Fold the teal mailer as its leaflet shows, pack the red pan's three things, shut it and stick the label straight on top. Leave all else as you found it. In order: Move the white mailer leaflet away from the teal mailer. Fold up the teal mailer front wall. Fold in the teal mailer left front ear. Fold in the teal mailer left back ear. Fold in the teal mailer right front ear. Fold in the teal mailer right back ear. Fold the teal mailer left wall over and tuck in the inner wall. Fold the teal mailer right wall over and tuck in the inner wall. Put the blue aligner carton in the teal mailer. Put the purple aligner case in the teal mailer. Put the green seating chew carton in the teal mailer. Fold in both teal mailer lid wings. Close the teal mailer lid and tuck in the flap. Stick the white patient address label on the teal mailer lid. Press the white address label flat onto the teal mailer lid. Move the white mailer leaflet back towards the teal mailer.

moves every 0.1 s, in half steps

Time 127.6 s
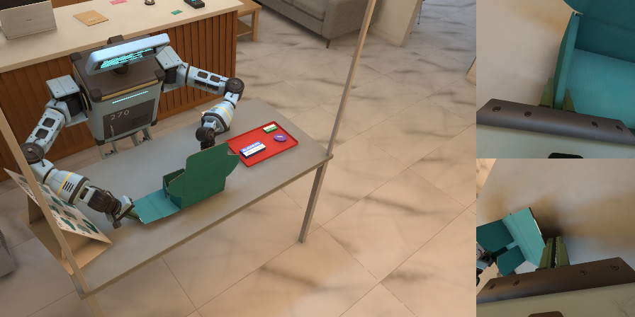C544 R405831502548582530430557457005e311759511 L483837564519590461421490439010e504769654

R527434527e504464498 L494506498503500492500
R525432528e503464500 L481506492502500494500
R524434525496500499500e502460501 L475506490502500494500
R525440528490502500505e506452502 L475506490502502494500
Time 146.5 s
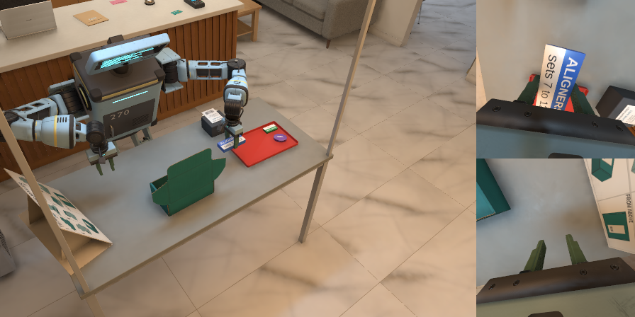C544 R371797533500600501417500444040e296726519 L501808592500600500440501580057e507751669

L405498424e497498409
L406498422500498500500e490496404
L406500422e484498402
L406500422e477498402
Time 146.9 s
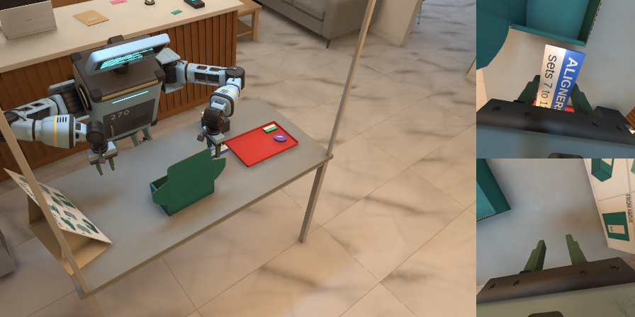C544 R371797533500600500417500444040e296726519 L483808577501600500439501579057e505751648

L405500424500500503500e470500402
L406498422e461498400
L406500422e454498403
L407502423e446500404
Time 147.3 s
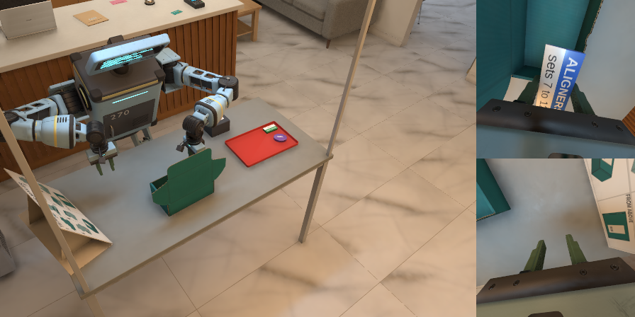C544 R371797533500600501417500444040e296726519 L460808558500600500439500579057e496750626

L414510431e445506416
L428520443498498499500e449512431
L459516468e470510463
L488506489e489504487
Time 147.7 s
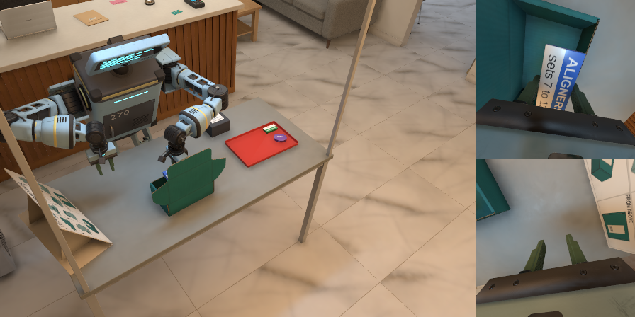C544 R370797533500600501417500444040e296726519 L444811546500600500438500579057e486752611

Le502500501
hold
L501504498
L505536494
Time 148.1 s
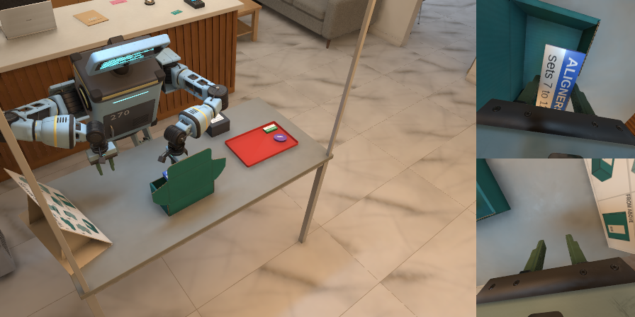C544 R371797533500600501417500444040e296726519 L445811546500600499438501579057e486752611

L508572489
L511586485
L511584485e489540492
L506578492e491534496
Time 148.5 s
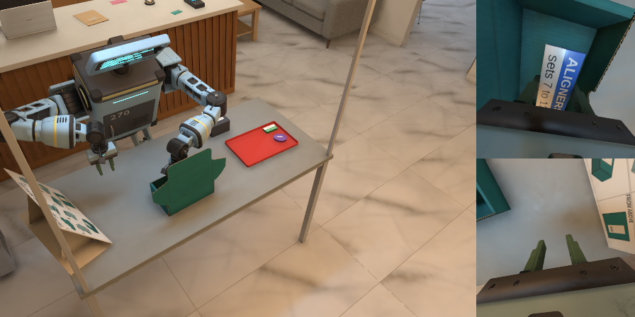C544 R371797533500600501417500444040e296726519 L447828543500600500438500579057e484761610

L502570497e493534500
L500548500e494526498
L501526498500500500518e497512500
hold
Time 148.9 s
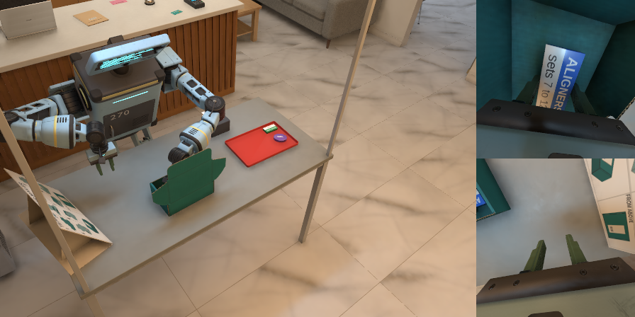C544 R371797533500600501417500444040e296726519 L447839542500600500439500579067e483767609

hold
hold
L500494500
L500464500
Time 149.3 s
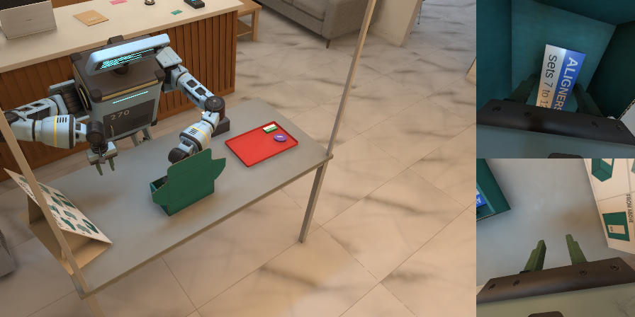C544 R371797533500600501417500444040e296726519 L447838542500600500439500579075e482767609

L499430502
L495410506
L492408514
L488408516e510448507
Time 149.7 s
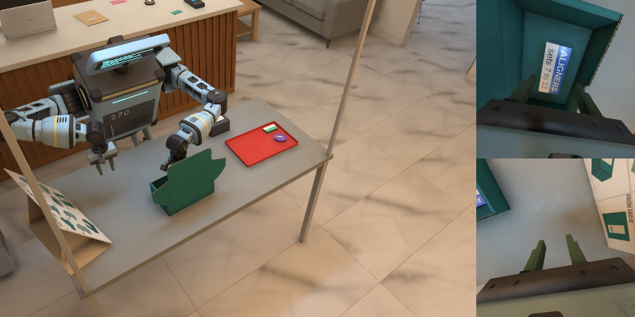C544 R371797533500600501417500444040e296726519 L446819544500600499438501579075e485758611

L495414521e510448510
L534450542501506498500e530468537
L576490562502512497503e553492570
L595512573504516495500e556502583
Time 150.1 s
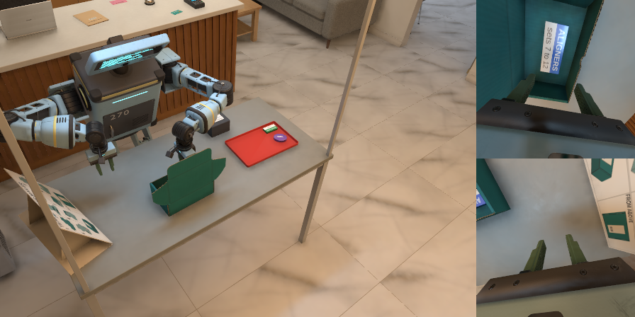C544 R370797533500600501417501444040e296726519 L456811554502600500443501582078e492751619

L597512575502516494500e551502586
L595512573502514494500e547500593
L595512574502514494500e540502595
L595510573502516494500e533500595
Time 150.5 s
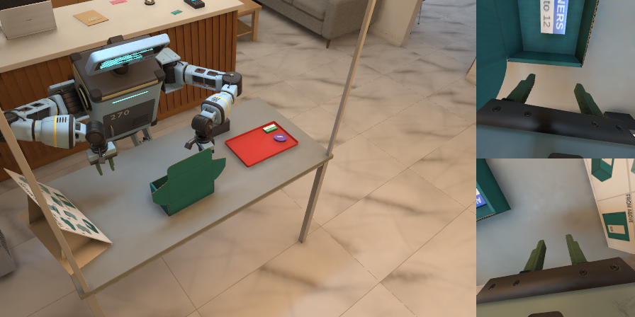C544 R370797533500600501417501444040e296726519 L477813570506600500453503588078e502752639

L595512576504516495503e525502592
L595510573502514494500e519502593
L595510573502514494500e513502588
L595512573503514492500e507504586
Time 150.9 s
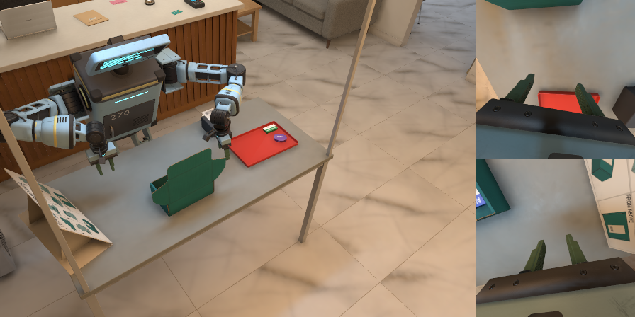C544 R371797533500600501417501444040e296726519 L497815587510599501464503593081e507752659

L595510571502514494500e502504583
L596510572502516494500e498504582
L595512573502516494500e495504573
L596508572500514493500
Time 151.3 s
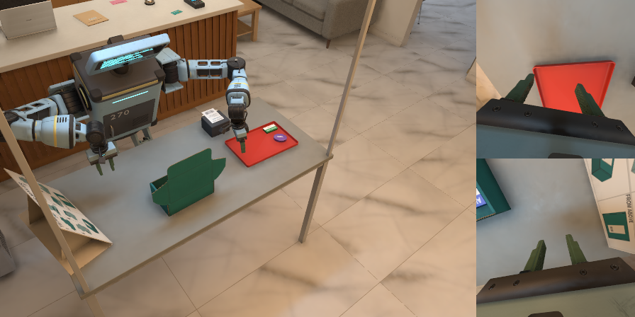C544 R371797533500600501417500444040e296726519 L518818603515599501475503597081e506753677

L595512573502514494503
L595510573503514492500
L596510572503514492500
L596510572502516494500
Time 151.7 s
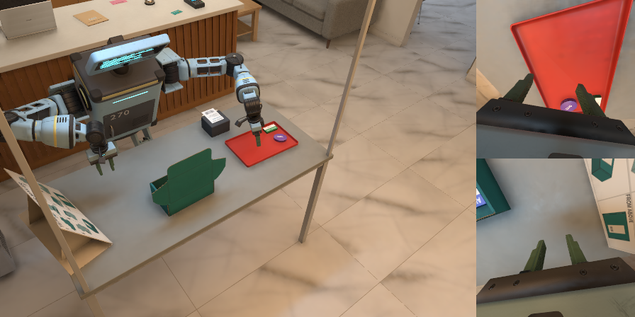C544 R371797533500600501417500444040e296726519 L539820619519598501486502599084e504754689

L596510572500516493500
L595512573500514493500
L595512573502514494503
L596510572502516494500e496494512
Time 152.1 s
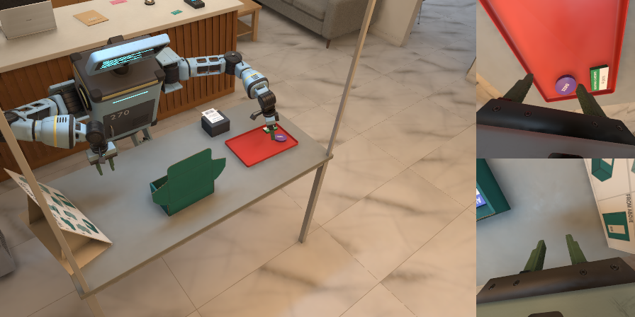C544 R371797533500600501417500444040e296726519 L560823635523597500497501600087e502756696

L590510567500514493500
L556504543499508494500
hold
L501498498501500498500
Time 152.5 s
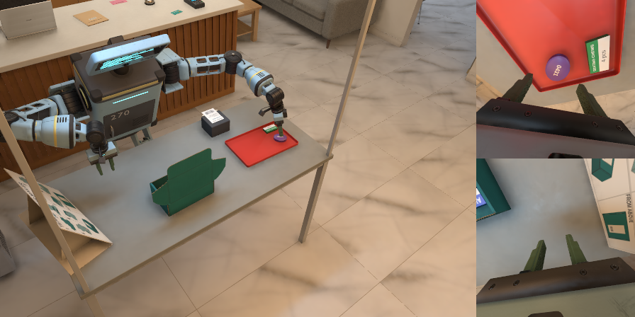C544 R371797533500600501417500444040e296726519 L570823642525597498503501600087e501755696

hold
hold
hold
L504530501500498500500
